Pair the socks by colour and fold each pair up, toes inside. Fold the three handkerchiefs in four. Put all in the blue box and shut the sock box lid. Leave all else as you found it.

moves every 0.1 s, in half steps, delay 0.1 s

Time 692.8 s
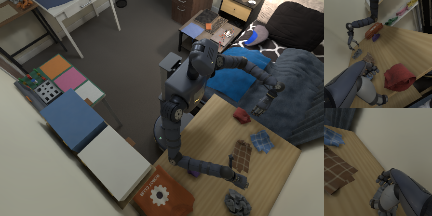C565 R614804262510599497595490469050t515514624i521579625m504579625r487580622l473582609e515786292 L670801386495600494568508573070t515495625i521411625m504411625r488411621l473410609e644762465

L478510507495500506500l500504500
L471518512491498508500t500496500i500505500m500505500r500506500e485502529
L468522512488496511500t500496500i500505500m500505500r500504500l499499499
L467528514487496512500l499497498
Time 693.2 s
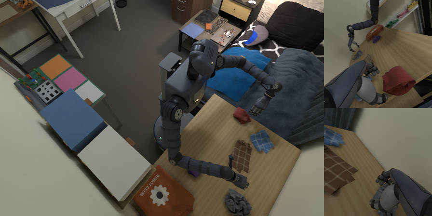C565 R614804262510599497595490469050t515514624i521579625m504579625r487580622l473582609e515786292 L666804387491599490567514573061t515492625i521416625m504416625r488417621l473417611e642762469

L470532511485498514500t500496500l499495498
L475538510485498514500t500493500i500504500m500502500l499492498
L481540507488498511500t500498500i500501500m500501500l499495498
L485544503491500508500l499502499
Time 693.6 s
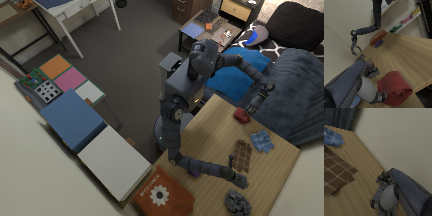C565 R614804262510599497595490469050t515514624i521579625m504579625r487580622l473582609e515786292 L658812389480596478563529572050t515485625i521421625m504420625r488419621l473413610e635767475

L489544501492500506500l500504500
L490544502493500505500i500499500l500503500
L493542502496500505500
L496536502497500503500
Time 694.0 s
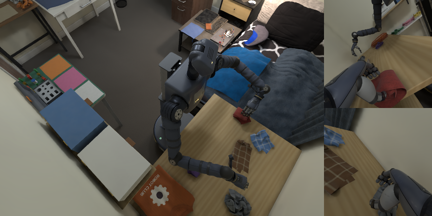C565 R614804262510599497595490469050t515514624i521579625m504579625r487580622l473582609e515786292 L656821389476593472561536570051t515486625i521420625m504420625r488419621l473417610e633772473

L496528499497500503500
L491516495
L485506493
L478504489t500501500
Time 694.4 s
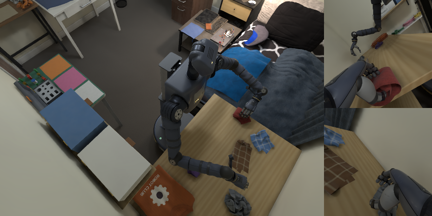C565 R614804262510599497595490469050t515514624i521579625m504579625r487580622l473582609e515786292 L654826389475592471561539570051t515486624i521420625m504420625r488419621l473417610e631774472

L473504485
L472504484
L469504484
L465504483e495502506
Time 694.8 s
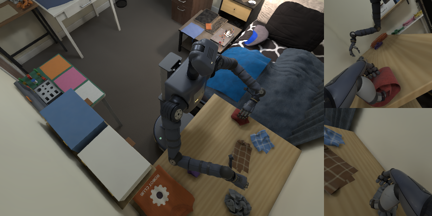C565 R614804262510599497595490469050t515514624i521579625m504579625r487580622l473582609e515786292 L649826386475592471561538570051t514486624i521420625m504420625r488419621l473417610e630774473

L462504480t501502500e493502505
L460504479
L462504480t502502500
L474504488t502501500
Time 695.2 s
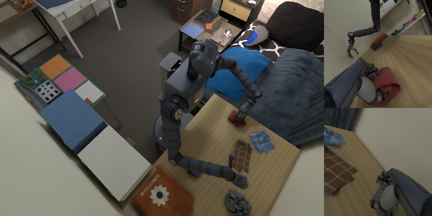C565 R614804262510599497595490469050t515514624i521579625m504579625r487580622l473582609e515786292 L643826382475593471561538570052t514487624i521420625m504420625r488419621l473417610e629775474

hold
hold
hold
hold
L479504490
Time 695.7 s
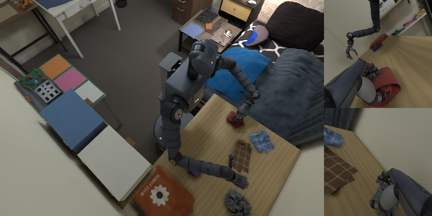C565 R614804262510599497595490469050t515514624i521579625m504579625r487580622l473582609e515786292 L640826381475592471561538570052t515487624i521420625m504420625r488419621l473417610e628775474

L460504479
L453504475t502501501
L453504475
L453504475499498502500
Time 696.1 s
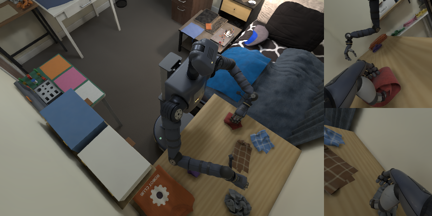C565 R614804262510599497595490469050t515514624i521579625m504579625r487580622l473582609e515786292 L633826377475592471561538570052t515487624i521420625m504420625r488419621l473417610e627777474

L451506474
L448506474
L448506474500498500500
L448506474t501502500
